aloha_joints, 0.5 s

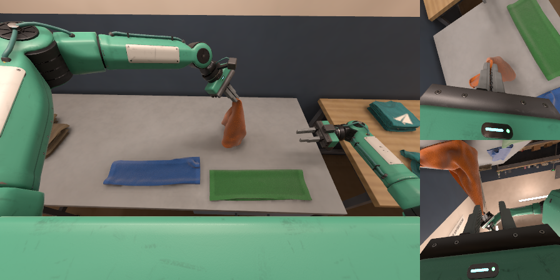R joints 22 54 -26 69 -40 91 79, 543 -399 990, 1 99 -14, -100 1 0, 34. L joints 99 19 -106 87 123 -43 104, 618 -98 1135, -1 -64 -77, -77 50 -40, 3. Torso joints 758. Base. Head 0 54. Camera 129 -2 1539, 58 0 -81, 0 -100 0
[1.737, 0.326, -1.858, 1.522, 2.147, -0.742, 1.816, 0.03, 0.382, 0.947, -0.452, 1.212, -0.693, 1.584, 1.376, 0.31, 0.758, 0.000, 0.000, 0.000, 0.000, 0.948]

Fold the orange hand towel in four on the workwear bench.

[1.855, 0.300, -1.786, 1.520, 2.153, -0.904, 1.687, 0.00, 0.381, 0.947, -0.452, 1.213, -0.692, 1.583, 1.378, 0.31, 0.757, 0.000, 0.000, 0.000, 0.000, 0.948]
